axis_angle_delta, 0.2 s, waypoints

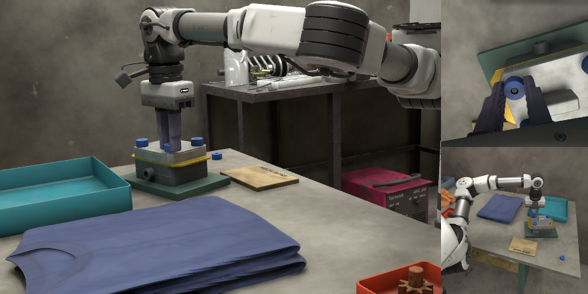R 736 -19 100, 1 0 -100, 60 -80 1, 23. Base. Camera 696 1056 328, -5 -97 -22, -100 6 -6

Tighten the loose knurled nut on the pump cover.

position: -0.1 0.0 0.0; rotation: 0.00 -0.01 -1.00 51.8; gripper: 0.0
base: 0.0 0.0 0.0
